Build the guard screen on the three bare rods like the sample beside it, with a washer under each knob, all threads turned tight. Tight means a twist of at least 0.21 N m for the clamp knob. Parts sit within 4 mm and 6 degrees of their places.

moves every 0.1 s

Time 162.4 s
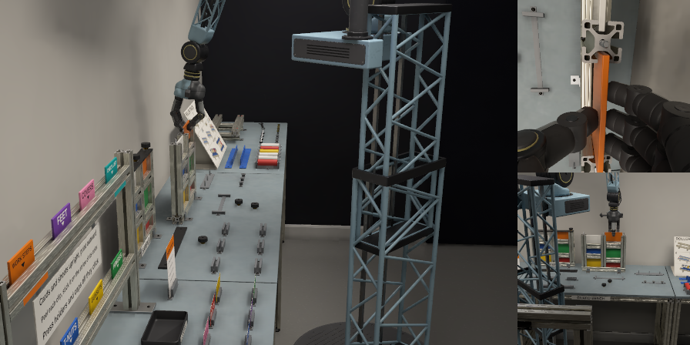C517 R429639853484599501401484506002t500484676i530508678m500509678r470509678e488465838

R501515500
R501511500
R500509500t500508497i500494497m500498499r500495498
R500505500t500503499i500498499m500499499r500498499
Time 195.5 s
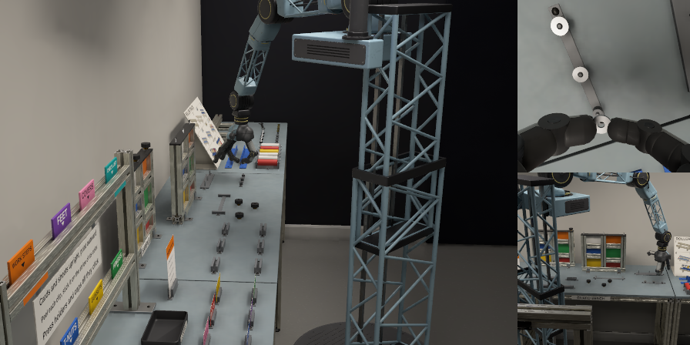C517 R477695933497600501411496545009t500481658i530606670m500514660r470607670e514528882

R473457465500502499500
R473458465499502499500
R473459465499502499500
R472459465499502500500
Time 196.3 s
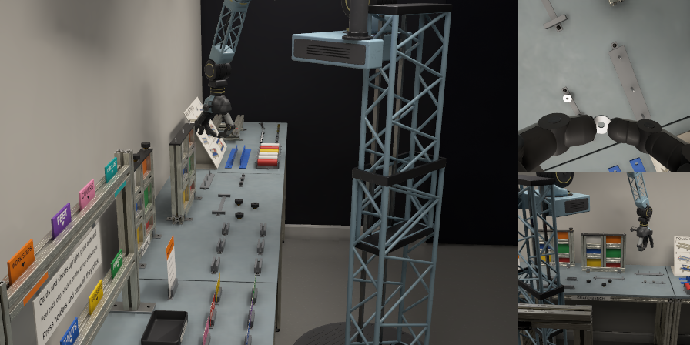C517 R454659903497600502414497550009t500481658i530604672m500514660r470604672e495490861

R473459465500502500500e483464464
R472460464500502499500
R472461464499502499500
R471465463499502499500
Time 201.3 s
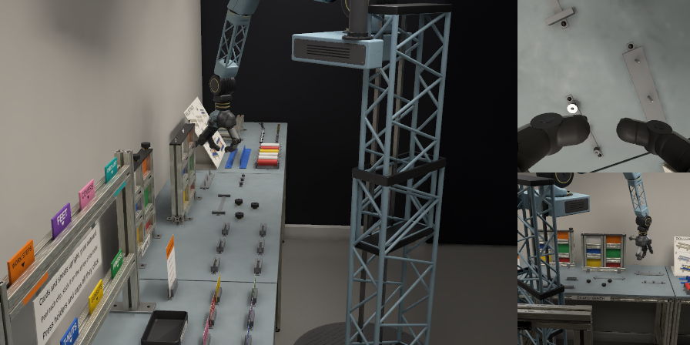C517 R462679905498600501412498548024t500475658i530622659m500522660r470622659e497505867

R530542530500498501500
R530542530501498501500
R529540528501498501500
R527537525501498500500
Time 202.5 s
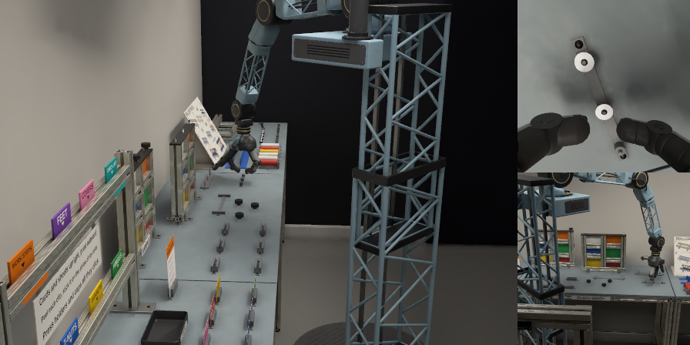C517 R481706924497600501410497544024t500475658i530622659m500522660r470622659e513533881

R499506501
R498512501
R498515500
R499513500t500502501i500503497m500498500r500502498
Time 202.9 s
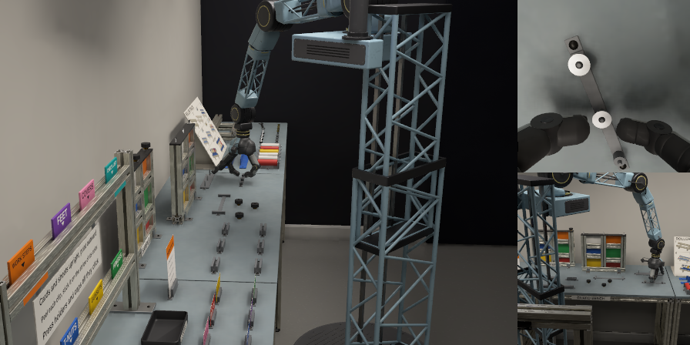C517 R480711924498600501410498544024t500475658i530622659m500522660r470622659e514538881

R500508500t500505501m500495500
Rt500505500m500495500
Rt500505500i500503497m500495500r500503497
Rm500495500
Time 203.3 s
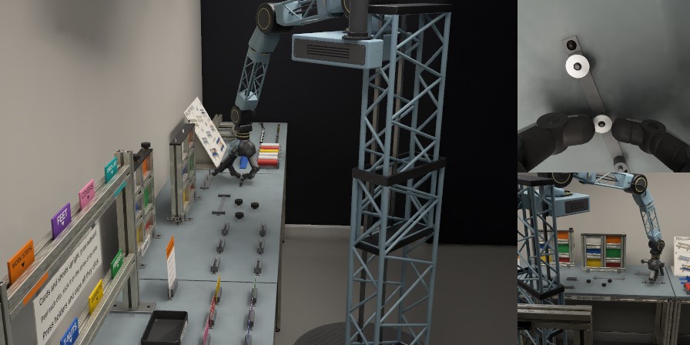C517 R480712924497600501410497544013t500480658i530621660m500517660r470621660e514540880

Rt500503500m500495500
Rt500504500m500495500
Rt500500499m500498499
Rt500501498i500501499m500496497r500501499
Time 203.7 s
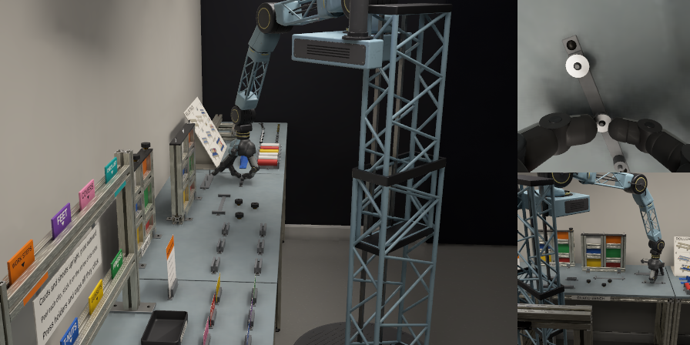C517 R480712924497600501410497544009t500481658i530621660m500514661r470621660e514540880

Ri500497502m500495496r500497502
R500499500t500503498i500496504m500494497r500495504
R500495500i500496503r500496503
R500490500i500498501m500495498r500499501
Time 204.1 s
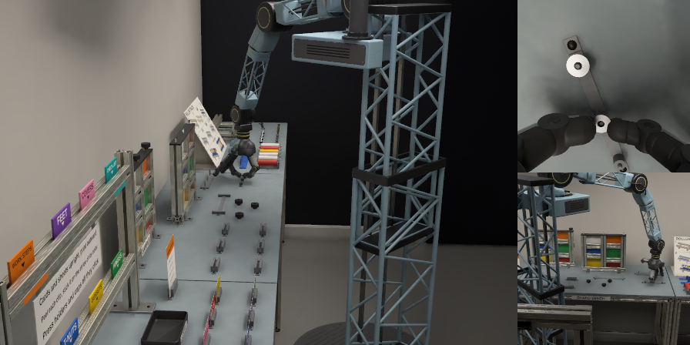C517 R480710924497600501410497544009t500481658i530615665m500513660r470612667e514539880

R499480499i500497502
R497470496i500495503r500501499
R492459488i500494504
R487452479500501499500
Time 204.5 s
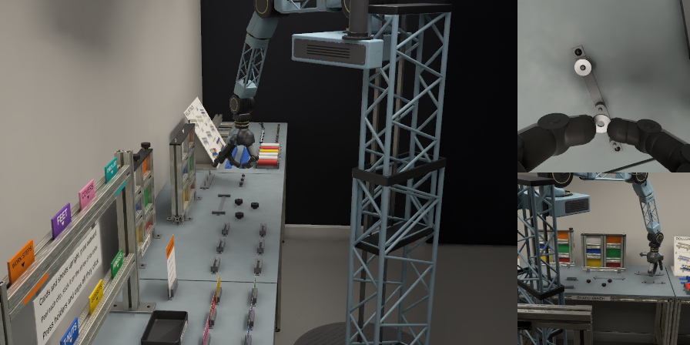C517 R478696921497600501410497544009t500481658i530609669m500513660r470612667e512526881

R483448474i500495503r500498501
R481448471499501500500r500496502e480444480
R481448471499501500500e482446478
R482448471499502499500i500498501r500495503
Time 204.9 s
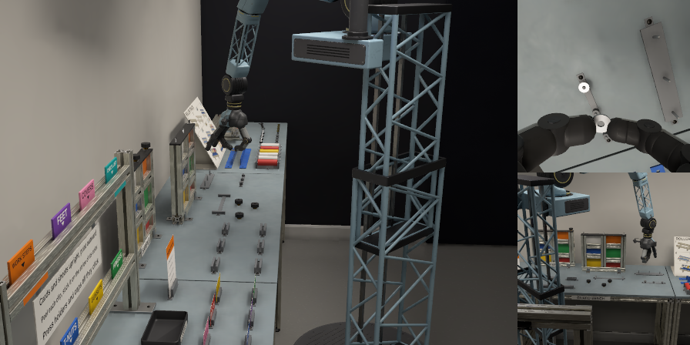C517 R471674909497600502411496546009t500481658i530605671m500513660r470608669e503502873

R482449471i500498501r500495503
R481449471
R481449470499501499500
R480450469
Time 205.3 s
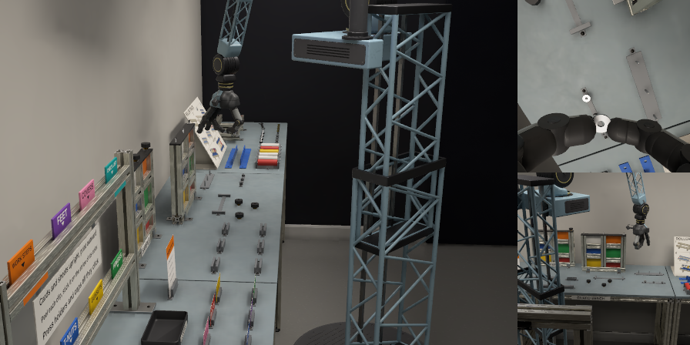C517 R463652896497600501412497547009t500481658i530604672m500513660r470604672e498481861

R479453467500502500500
R477457464500502500500
R475463459499502499500
R473469455499502499500
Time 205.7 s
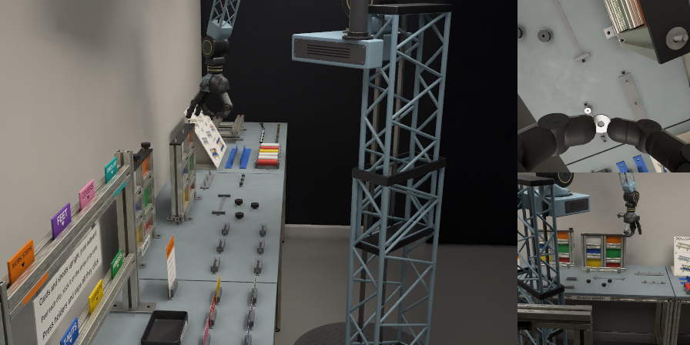C517 R453635879497600501413497550009t500481658i530604672m500513660r470604672e494464846

R471477451500502499500
R470484449500502499500
R471493447500502500500
R470499447500502500500
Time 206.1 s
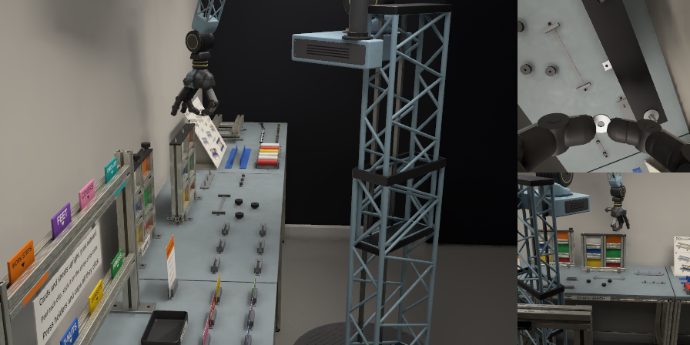C517 R441629857497600502415497553009t500481658i530604672m500513660r470604672e487458827

R471505448499502500500
R473507452499502500500
R480507464
R488504476500501500500
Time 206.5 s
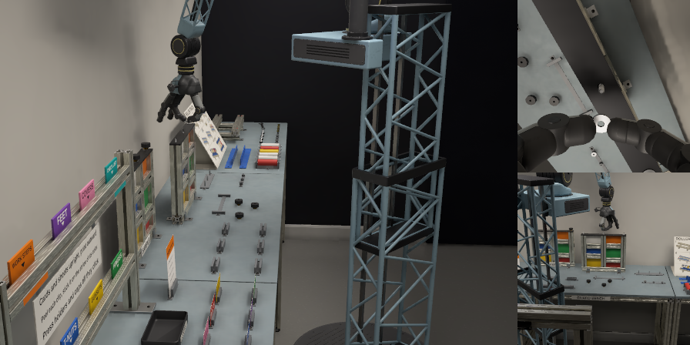C517 R431632839498600501417498555009t500481658i530604672m500513660r470604672e480460813

R495502488
hold
hold
hold
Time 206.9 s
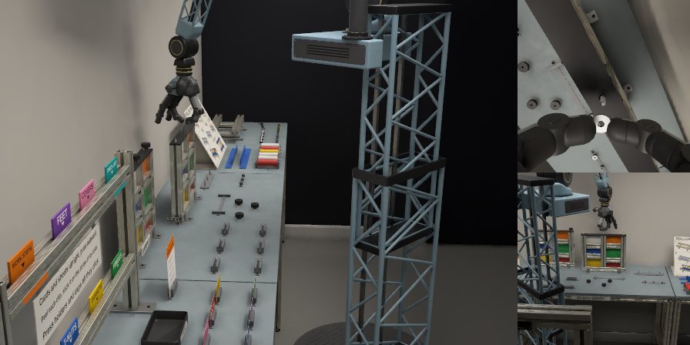C517 R430632837498600501417498555009t500481658i530604672m500513660r470604672e479461810

R498503498
R495506496
R495508495
R496508496
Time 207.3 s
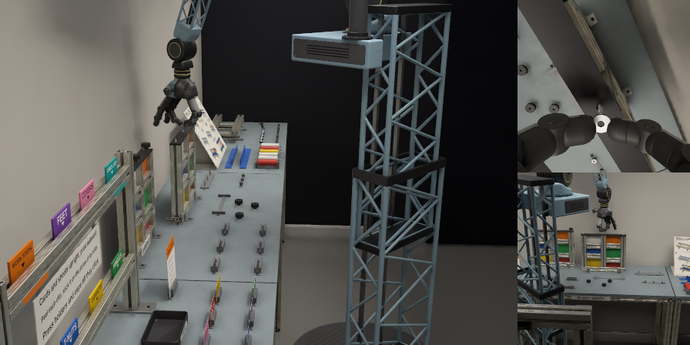C517 R428635835498600501417498555009t500481658i530604672m500513660r470604672e477463810

R498507498
R500506499
R500506500
R500507500
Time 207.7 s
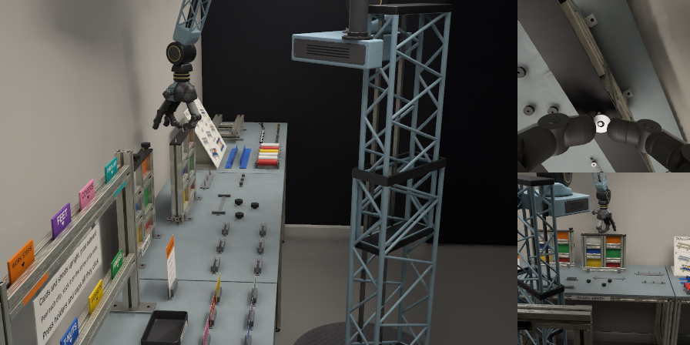C517 R428638835498600501417498555009t500481658i530604672m500513660r470604672e476465810

R500508500
R500508500
R500506501
hold
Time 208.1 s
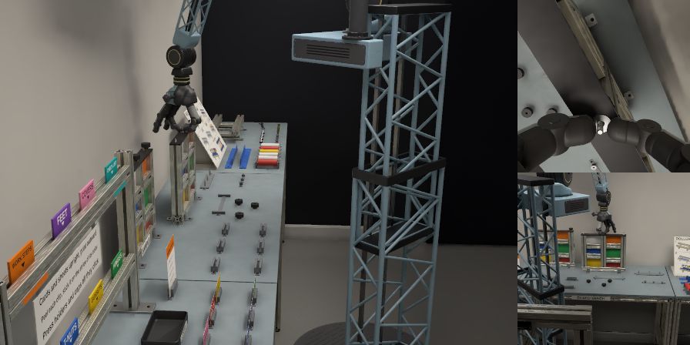C517 R428640835498600501417498555009t500481658i530604672m500513660r470604672e475468810

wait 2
Rt500502499m500498499
Rt500501500m500499500
Rt500499500m500501500
hold
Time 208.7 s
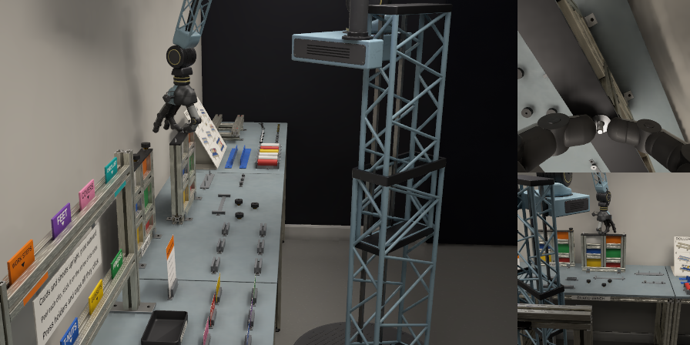C517 R427640835498600501417498555010t500481658i530604672m500513660r470604672e475468810

Rt500498500m500502500
Rt500498500m500502500
Rt500496500m500503500
Rt500496500
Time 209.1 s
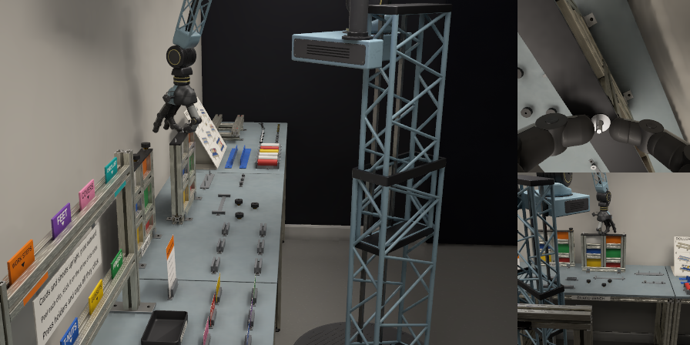C517 R427640835498600501417498555014t500479657i530604672m500516660r470604672e475468810

hold
Rt500497501
R501495500t500495501i500503499m500504500r500503499
R501486500t500494501i500511493m500506500r500511493
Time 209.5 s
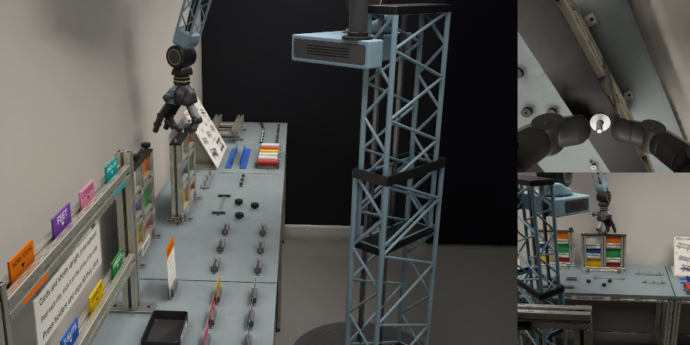C517 R428640835498600501417498555019t500475658i530605672m500518660r470605671e475467810

R506479507t500498500i500515490m500505500r500515490
R516478520500499500500t500502500i500513491r500512491
R526483534500498500500i500510492r500510492e517482522
R533491544500498500500i500505495
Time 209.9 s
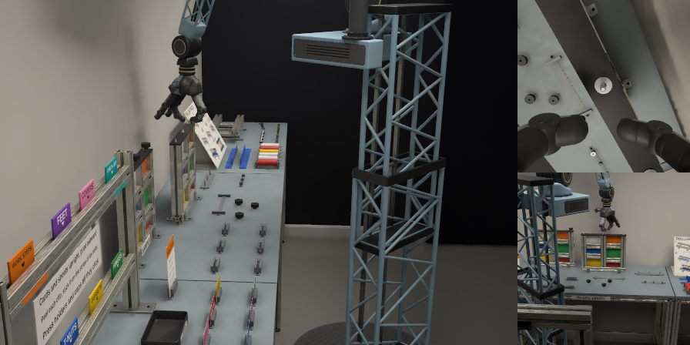C517 R433631843497600502416497554025t500474658i530620661m500522660r470619662e481460815

R536499547500498500500i500505496
R536506548500497500500i500505496r500503497
R535513547i500503497
R534521545499498499500i500503497r500502498
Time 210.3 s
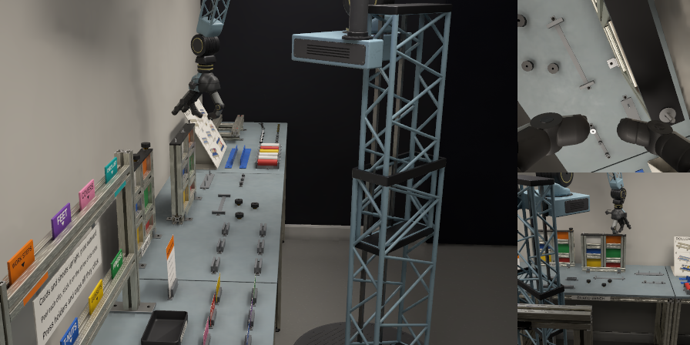C517 R448634863497600502414497551024t500475658i530623658m500523660r470622659e489460833

R532528542500498499500r500504496
R529535539500498500500r500504496
R525541535500498500500
R522545532r500504496
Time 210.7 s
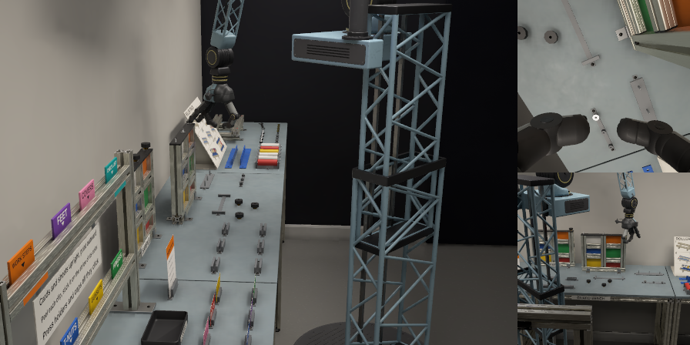C517 R461648880498600501412498548024t500475658i530624657m500523660r470622660e494472850

R520549528500499501500
R519551526501499501500
R518551525501499501500
R517551524501499500500
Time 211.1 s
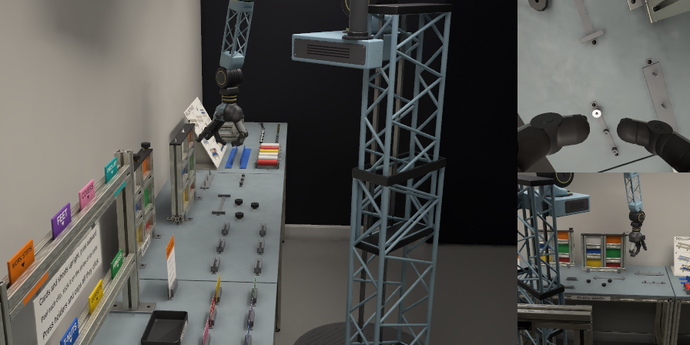C517 R469669892498600501412498547024t500475658i530625657m500523660r470622660e497491864

R516552524500498500500
R517552525
R517551525501499501500
R516548523501499501500
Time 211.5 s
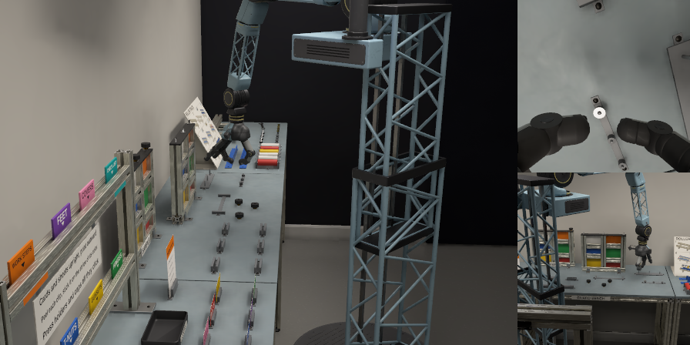C517 R476692903498600500411498545024t500475658i530625657m500523660r470622660e502514873

R513540519
R510529514
R505517509
hold
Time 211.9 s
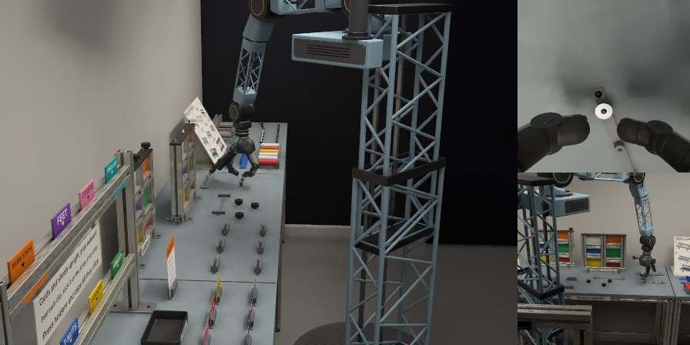C517 R480705909498600500410498544024t500475658i530625657m500523660r470622660e507528877

R501501500
hold
hold
R499506500
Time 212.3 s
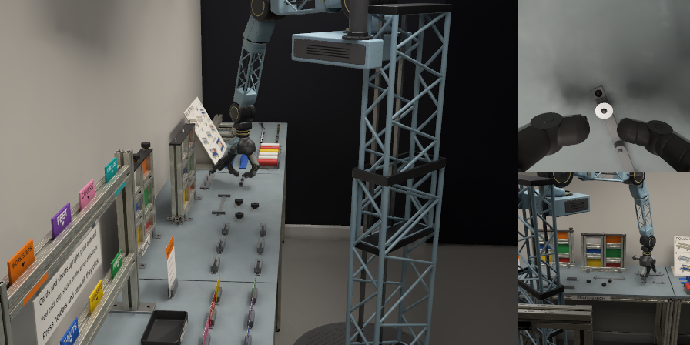C517 R480706909498600501410498544024t500475658i530625657m500523660r470622660e508528877

R498512499
R498515499
R499513500t500502500m500498500r500503497
R501508500t500505500m500495500
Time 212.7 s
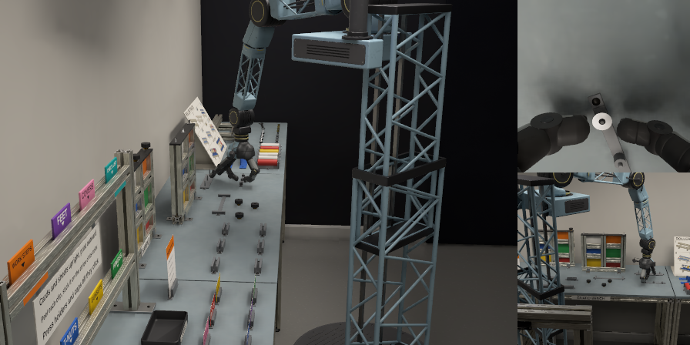C517 R480711909498600501410498544024t500475658i530625657m500522660r470622660e507534877

Rm500495500
Rt500504500m500495500
R500500500t500503500m500495500
Rt500503500m500495500
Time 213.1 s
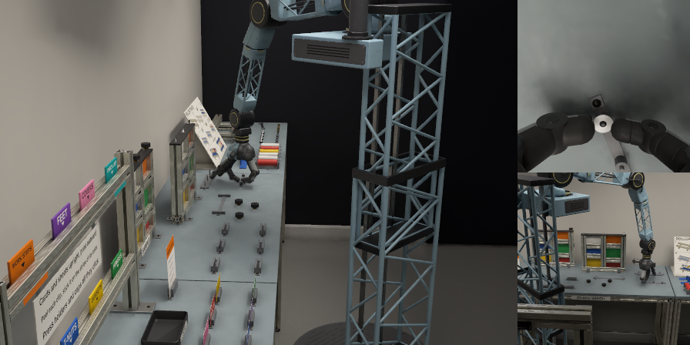C517 R480712909498600501410498544013t500480658i530625657m500516660r470621660e508535877

Rt500504500m500495500
Rt500499500m500499500
Rt500501499i500498502m500497498r500502498
Rt500501498i500493506m500495497r500499501
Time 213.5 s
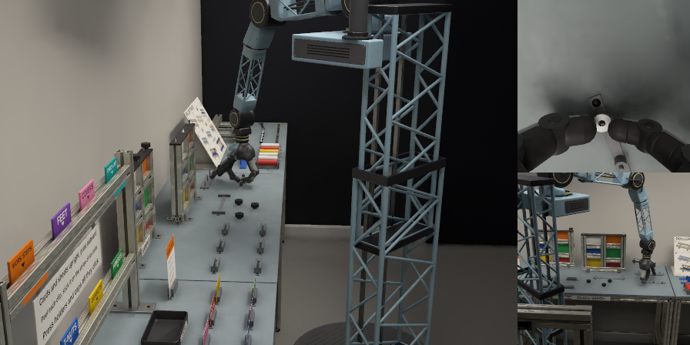C517 R480712909498600501410498544010t500481658i530624657m500514660r470621661e508535877

R500500499r500496503
R500496499t500503499i500492506m500495498r500496503
R500489499i500492506r500496503
R500477497i500492506r500494504
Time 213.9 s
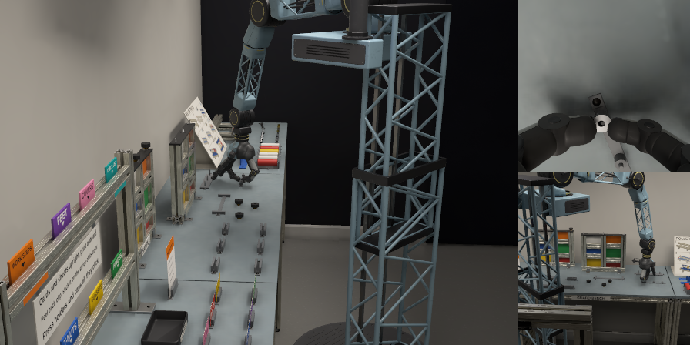C517 R480710909498600501410498544009t500481658i530615665m500514660r470616664e507533877

R498467493i500492505m500495497r500494504
R496458480i500494504r500494504
R493454467500501500500i500495503r500494503
R491452458500502500500i500496502r500495503
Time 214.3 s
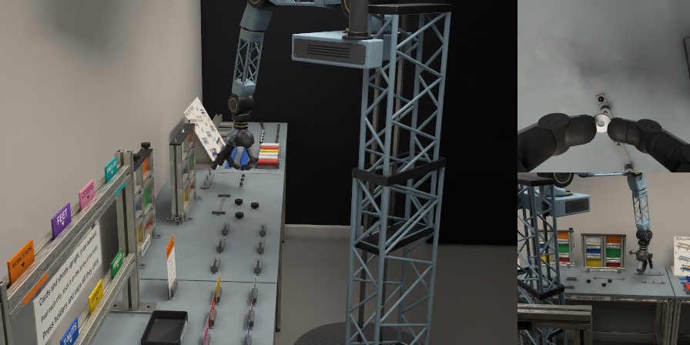C517 R478693901497600502411497545009t500481658i530607670m500513660r470608669e503514874

R491453456499502499500r500496502
R492453456499502499500
R492453456499502499500
R492453456499502499500
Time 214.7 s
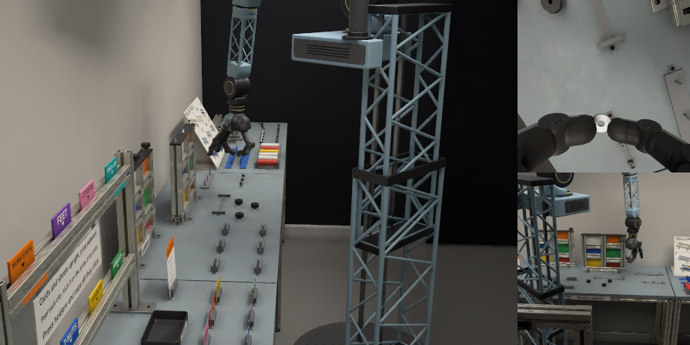C517 R475673882497600502412497548009t500481658i530604672m500513660r470604671e496491863

R491453456499502499500
R491453457499502500500
R491453457500502500500
R492454456500502499500
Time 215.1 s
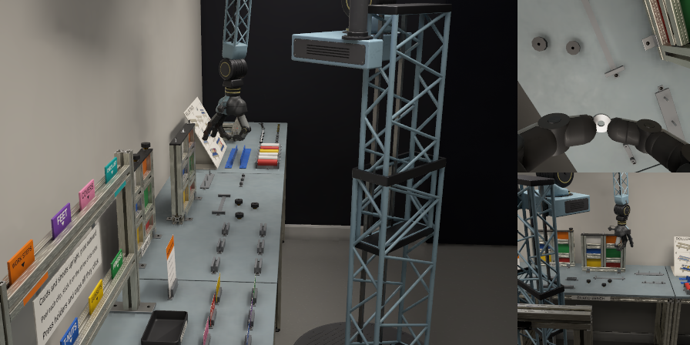C517 R471653864497600502414496550009t500481658i530604672m500513660r470604671e492470848

R491454455499502499500
R487456454499502499500
R484460453499502499500
R478466451
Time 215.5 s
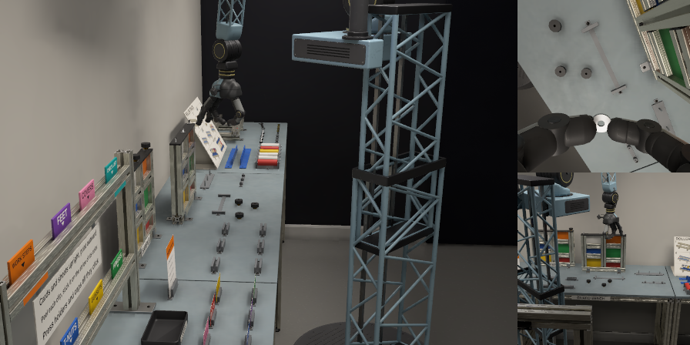C517 R466634844497600502415497553009t500481658i530604672m500513660r470604671e491452828

R472473450500501499500
R465482450500501499500e486489440
R460490450e484498443
R457500453500501500500e481508449
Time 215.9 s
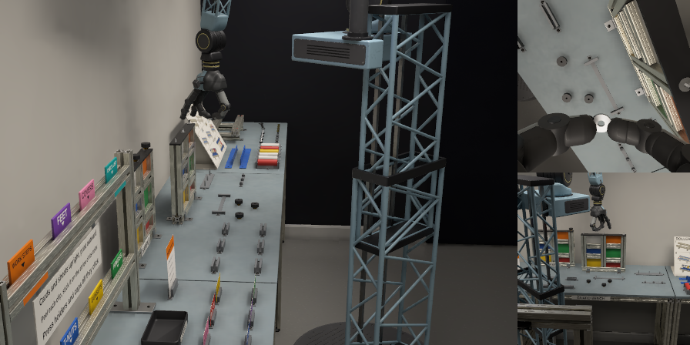C517 R453625823498600502416497554009t500481658i530604672m500513660r470604671e486447804

R455508456500501500500e480516454
R454513460e480522459
R456514464e481524464
R466512472e486519473
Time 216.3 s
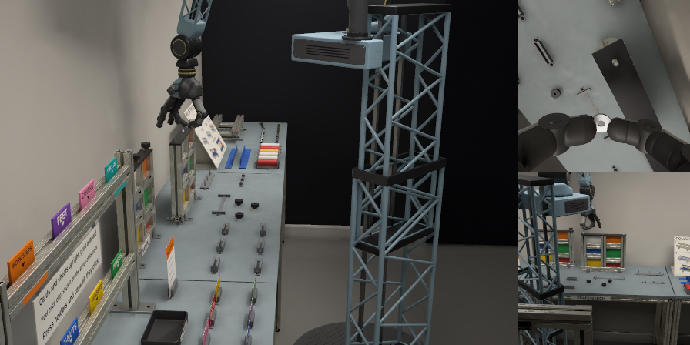C517 R433630805499600501417498555009t500481658i530604672m500513660r470604671e478455785

R478509481
R490504492
hold
hold
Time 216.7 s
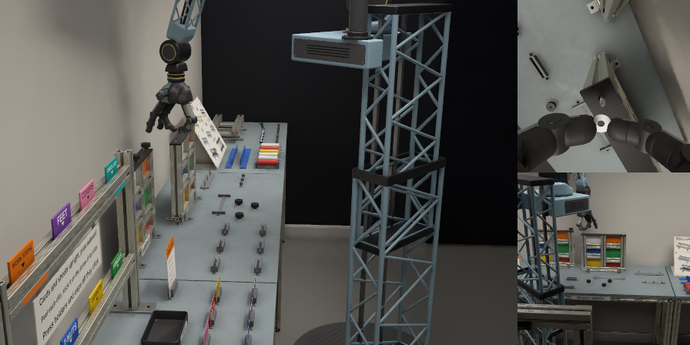C517 R427632800498600502417498555009t500481658i530604672m500513660r470604671e475459780

hold
R498503498
R496507496
R496508495
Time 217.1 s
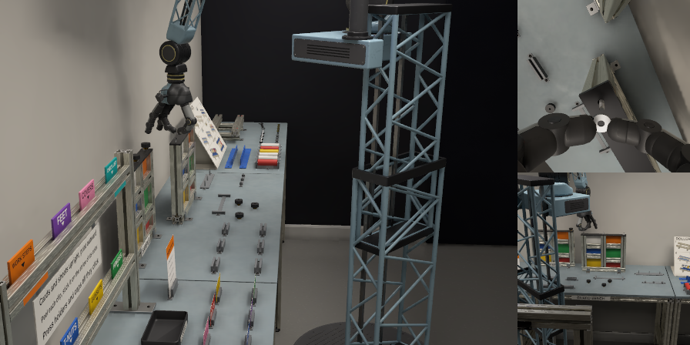C517 R427634799498600501417497555009t500481658i530604672m500513660r470604671e474460780

R497507496
R498506498
R500506500
R501507501
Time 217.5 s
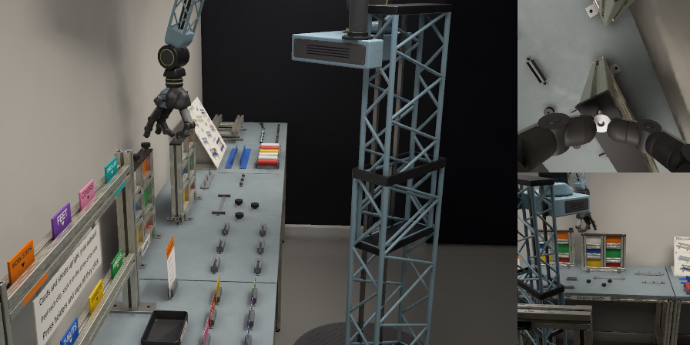C517 R426637798498600501417497555009t500481658i530604672m500513660r470604671e473463779

R501507501
R500508500
R500508500
R500505500
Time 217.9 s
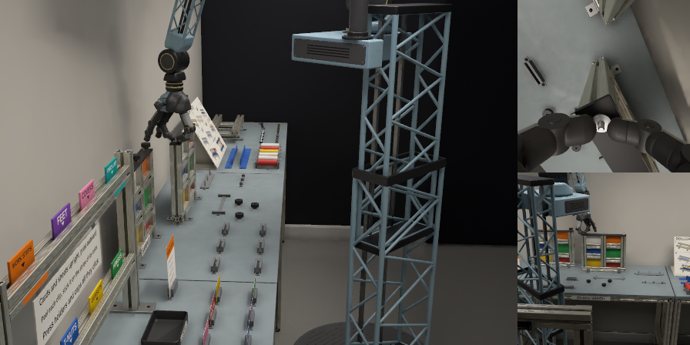C517 R426640798498600501417498555009t500481658i530604672m500513660r470604671e472466780

hold
hold
Rt500502499m500496499r500499500
Rt500501500m500499500r500499500
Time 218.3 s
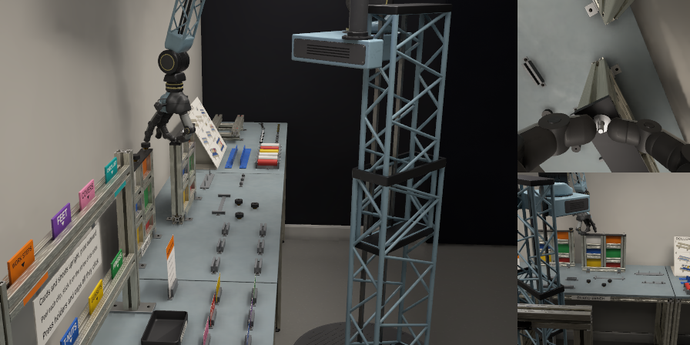C517 R426640798498600501417498555009t500481658i530604672m500513660r470604671e472466780

Rt500499500m500501500r500501500
Rr500501500
Rt500498500m500501500
Rt500498500m500502500
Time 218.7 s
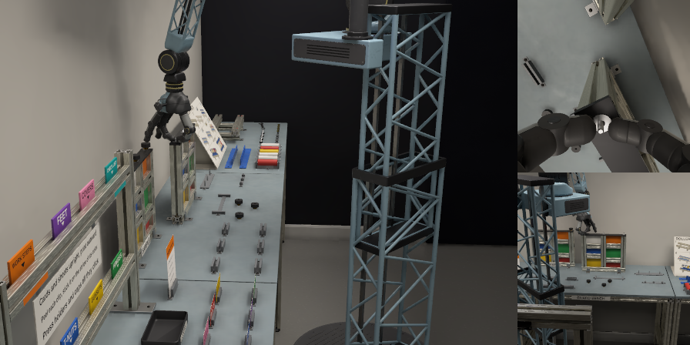C517 R426640798498600501417497555010t500481658i530604672m500514660r470605671e472466780

Rt500496501m500503500
Rt500495501
hold
hold
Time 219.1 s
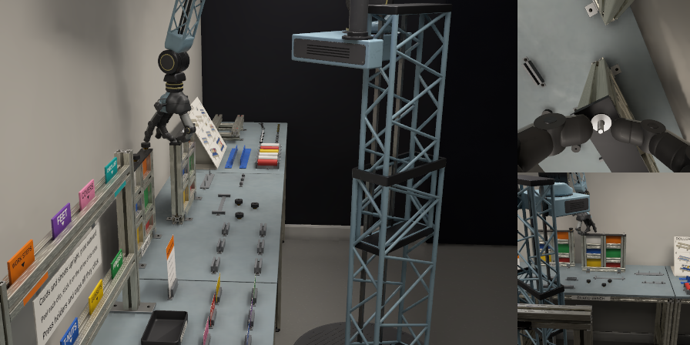C517 R426640798498600501417497555017t500477658i530604672m500517660r470605671e472466780

R501499500t500497501m500501500
R501492501t500494500i500507496m500505500r500506496
R500485501t500495500i500513492r500513491
R500480500t500499500i500516489r500515490
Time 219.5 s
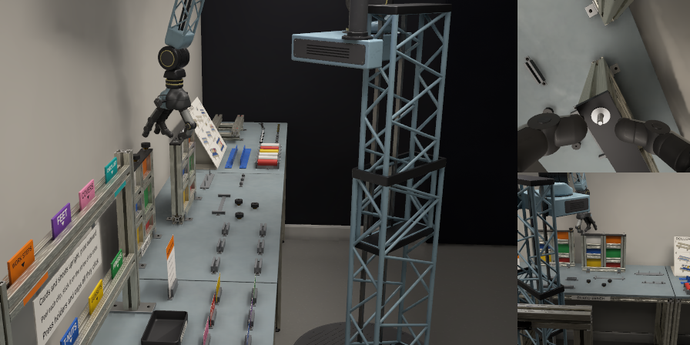C517 R426636798498600501417497555026t500472658i530613666m500521660r470613666e473463780

R501481500t500502500i500512491m500502500r500512492
R500488500t500503500i500508493r500508494
Ri500505496
R500500500r500502498
